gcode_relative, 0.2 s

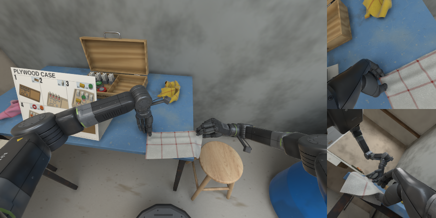R 463 -181 12, 0 86 -50, 0 50 86, 20, tips 15 30 125, 24 65 126, 6 64 125, -10 40 65, -22 39 57. L 470 66 24, -49 -9 -87, -85 -15 50, 17, tips 15 -31 124, 21 -64 126, 4 -63 125, -13 -63 122, -28 -64 109. Base. Head 0 42. Camera 115 -1 561, 69 0 -73, 0 -100 0

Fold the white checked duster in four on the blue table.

T1 G91 G1 X0.0 Y0.0 Z0.0 A0.0 B0.0 C0.0 S18.4
T1 M100 (index) 0.1 -1.4 -0.1
T1 M100 (little) -0.3 0.0 1.7
T2 G91 G1 X0.0 Y0.0 Z0.0 A0.0 B0.0 C0.0 S17.5
